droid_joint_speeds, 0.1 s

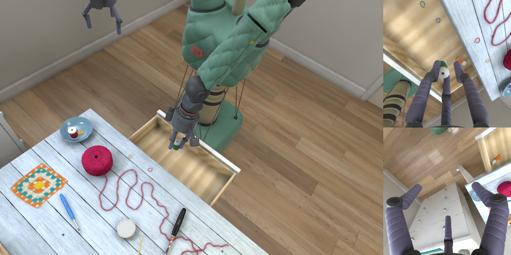R joints -3 21 8 95 -23 59 16, 532 -208 386, 0 0 -100, 0 100 0, 102. L joints 5 44 10 93 -49 22 -59, 619 199 170, 26 -2 -96, 96 -8 27, 32. Torso joints 201. Camera 1029 463 956, -52 -27 -81, -62 78 13

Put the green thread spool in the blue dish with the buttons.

[0.00, 0.00, 0.00, 0.00, 0.00, 0.00, 0.00, 0.00, -0.36, 0.11, -0.04, -0.22, 0.04, 0.06, 0.08, 0.82, 0.000]
